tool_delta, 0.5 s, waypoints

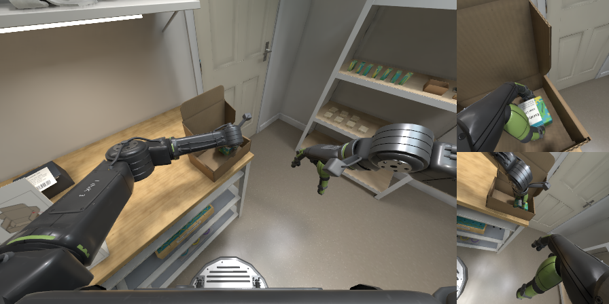R 236 385 250, 3 100 -7, -34 8 94, 91, tips 15 -6 124, 24 100 126, 6 99 125, -10 40 66, -21 40 59. L 6 518 513, 31 91 28, 73 -4 -69, 57, tips 15 -11 124, 23 -83 126, 7 -83 125, -10 -43 56, -22 -42 51. Base. Head 0 48. Camera 1420, 0 74 67, 100 0 0

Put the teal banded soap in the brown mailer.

R500500500500500500499t500500500i500500500m500500500r500500500l500500500 L494500513500500500485t501479497i499510499m500511497r500501500l501501500 B500500500
